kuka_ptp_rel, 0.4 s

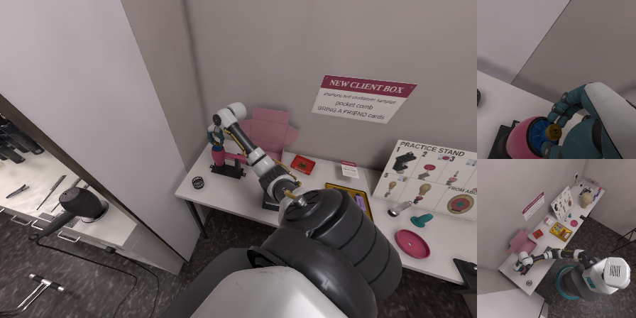R joints 29 33 88 41 -81 -14, 551 -415 206, 0 -1 -100, 97 23 -1, 26, tips 15 26 124, 24 67 125, 6 67 125, -10 39 65, -21 39 59. Torso joints 455. Base. Head -45 47. Camera 47 -63 738, 48 -48 -73, -71 -71 0

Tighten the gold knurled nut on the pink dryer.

PTP_REL {A1 15.16, A2 -1.18, A3 -22.72, A4 12.84, A5 -14.63, A6 -42.08}
GRIP(26.3)
SET_ring({ring_x 0.0, ring_y 1.0, ring_z 0.2})
